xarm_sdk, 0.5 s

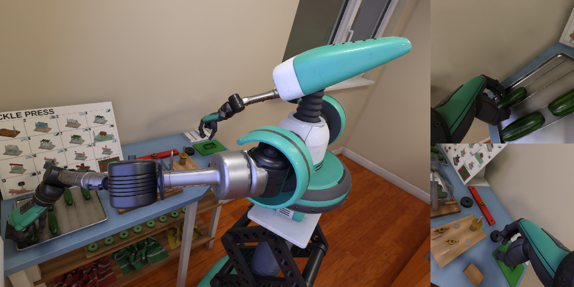R 448 -138 153, 0 0 -100, 98 18 0, 18, tips 15 30 125, 24 63 125, 6 63 126, -10 40 66, -21 39 60. L 563 565 25, 0 0 -100, -31 -95 0, 28, tips 15 -26 124, 24 -69 125, 6 -68 126, -10 -40 66, -22 -39 60. Base. Camera -96 680 718, 44 -73 -52, -80 -59 15
right.set_servo_cartesian([448.4, -137.7, 153.0, -180.0, 0.1, 100.6])
right.set_gripper_position(157)
right.move_thumb(14.8, 30.4, 124.6)
right.move_index(23.9, 63.2, 125.2)
right.move_middle(6.0, 63.0, 125.5)
right.move_ring(-9.9, 40.2, 65.9)
right.move_little(-21.1, 38.7, 59.9)
left.set_servo_cartesian([562.6, 565.1, 25.2, 180.0, 0.1, -18.1])
left.set_gripper_position(247)
left.move_thumb(15.1, -25.8, 124.4)
left.move_index(23.8, -69.3, 125.0)
left.move_middle(6.2, -68.2, 125.5)
left.move_ring(-10.0, -40.4, 65.9)
left.move_little(-21.5, -38.9, 59.7)
base.move(0.0, 0.0, 0.0)

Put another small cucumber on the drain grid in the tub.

right.set_servo_cartesian([448.5, -137.9, 152.9, -180.0, 0.1, 100.6])
right.set_gripper_position(158)
right.move_thumb(14.8, 29.8, 124.6)
right.move_middle(6.0, 63.6, 125.5)
right.move_ring(-9.9, 40.3, 65.7)
right.move_little(-20.8, 38.6, 60.0)
left.set_gripper_position(87)
left.move_thumb(15.1, -31.9, 123.3)
left.move_index(23.3, -65.0, 125.1)
left.move_middle(6.2, -62.2, 124.7)
left.move_ring(-10.0, -40.4, 65.4)
left.move_little(-21.3, -38.9, 59.8)
base.move(0.1, 0.0, 0.0)
